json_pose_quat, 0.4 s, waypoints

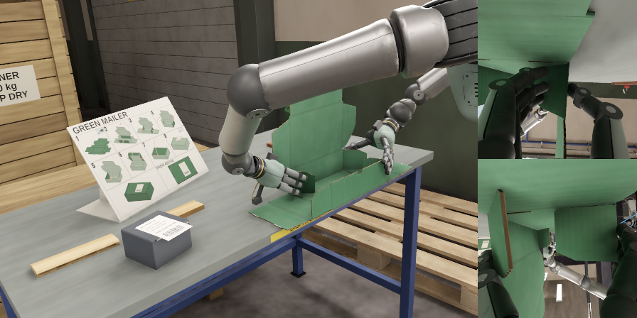R 499 -114 57, -1 88 -47, -100 -1 1, 126, tips 0 -93 133, 23 83 141, 0 85 139, -23 84 140. L 573 121 42, -3 -85 -53, 100 -5 3, 24, tips 0 22 144, 23 -22 146, 0 -20 146, -23 -27 147. Base. Camera -277 969 541, 75 -58 -33, -63 -77 -8
{"right": {"position": [0.499, -0.114, 0.057], "rotation": [0.360, -0.606, 0.605, 0.370], "gripper": 0.126, "thumb": [0.000, -0.093, 0.133], "index": [0.023, 0.083, 0.141], "middle": [0.000, 0.085, 0.139], "ring": [-0.023, 0.084, 0.140]}, "left": {"position": [0.573, 0.121, 0.042], "rotation": [0.342, 0.638, 0.598, -0.344], "gripper": 0.024, "thumb": [0.000, 0.022, 0.144], "index": [0.023, -0.022, 0.146], "middle": [0.000, -0.020, 0.146], "ring": [-0.023, -0.027, 0.147]}, "base": [0.000, 0.000, 0.000]}

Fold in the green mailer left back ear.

{"right": {"position": [0.498, -0.108, 0.056], "rotation": [0.359, -0.613, 0.597, 0.373], "thumb": [0.000, -0.074, 0.143], "index": [0.023, 0.072, 0.146], "middle": [0.000, 0.076, 0.144], "ring": [-0.023, 0.073, 0.145]}, "left": {"position": [0.573, 0.123, 0.040], "rotation": [0.328, 0.667, 0.569, -0.353], "gripper": 0.022, "thumb": [0.000, 0.019, 0.143], "index": [0.023, -0.021, 0.146], "middle": [0.000, -0.019, 0.146], "ring": [-0.023, -0.020, 0.146]}}
